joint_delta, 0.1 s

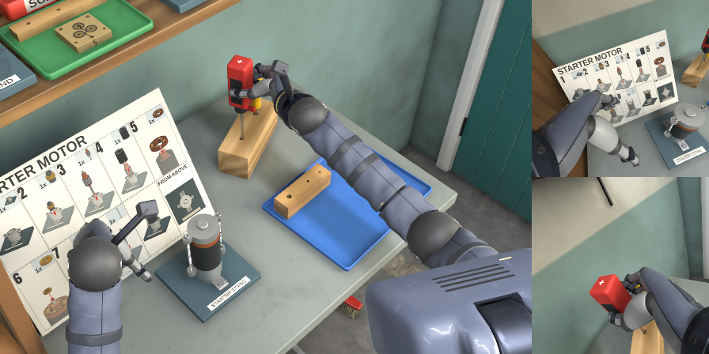R joints 59 12 -29 55 4 -40 102, 860 -180 227, 72 55 -42, 61 -79 1, 36, tips 16 19 124, 21 70 126, 4 70 125, -12 70 121, -27 65 109. L joints 41 23 -15 109 31 -97 48, 595 182 208, 9 -38 -92, -97 -24 0, 96, tips 15 12 123, 21 -106 124, 4 -106 125, -13 -107 122, -28 -104 102. Torso joints 736. Base. Camera -82 304 1145, 57 -33 -75, -49 -87 1

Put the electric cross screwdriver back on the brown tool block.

R504502502514505483496486t501532491i499484496m500488495r500497499 L499501501504501498501500
